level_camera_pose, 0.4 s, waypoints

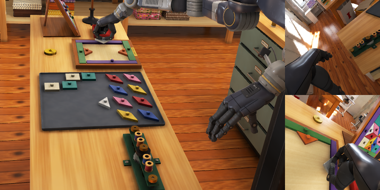R -105 789 1899, -6 100 1, -99 -6 13, 2, tips 18 34 106, 18 58 108, 7 44 65, -10 42 59, -21 41 53. L 281 575 890, 0 100 0, 97 0 23, 96, tips 15 12 123, 21 -106 124, 4 -106 125, -13 -107 122, -28 -104 102. Base. Camera 827, 5 49 87, 99 -10 0
R474697725494600501401494513002t500500500i500500500m500500500r500500500l500500500 L570644473500600500597500523096t500500500i500500500m500500500r500500500l500500500 B500500500

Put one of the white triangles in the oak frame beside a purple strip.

R474701724494600501401494510000t500503499i500496498r500499501l501500500
